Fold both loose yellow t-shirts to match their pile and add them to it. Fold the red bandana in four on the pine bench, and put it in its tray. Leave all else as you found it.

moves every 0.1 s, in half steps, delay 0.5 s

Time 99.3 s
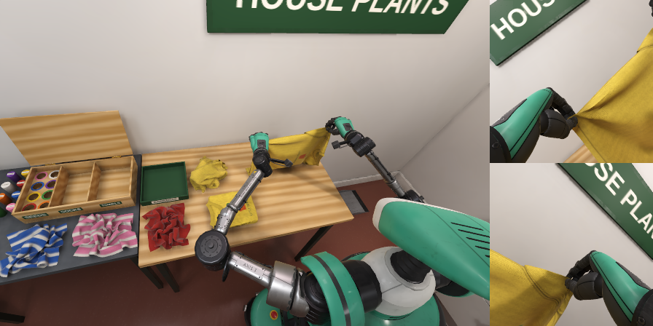C550 R614664448488579560484438577000t518547622i519560627m505553625r488550622l473551609e689686366 L536676428501579562499562421000t516455622i516440626m504446624r488450622l472447609e493663305

R509532464490498496500e523504487 L510530466487502501500
R509534464490498496500e523506487 L510530466487502501500
R509534464488498498500 L510532466487502501500
R512532465488498498500 L510532466489502500500
R511532463488498498500 L510530466489502500500
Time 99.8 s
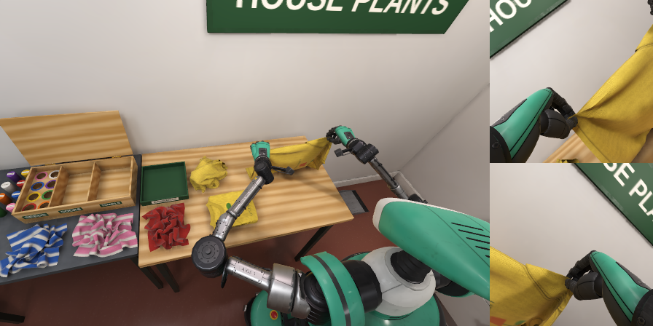C550 R617673439488584552482446582000t518547622i519560627m505553625r488550622l473551609e693688362 L539684419501584554498554416000t516455622i516440626m504446624r488450622l472447609e492663301

R511532463488498496500 L509530464489502500500e496492484
R508534462488498496500 L510530466487502501500
R509534464488498496500 L510530466487502501500
R510536461488496496500 L509534464487502501500
R510534461488496496500 L511534463487502501500
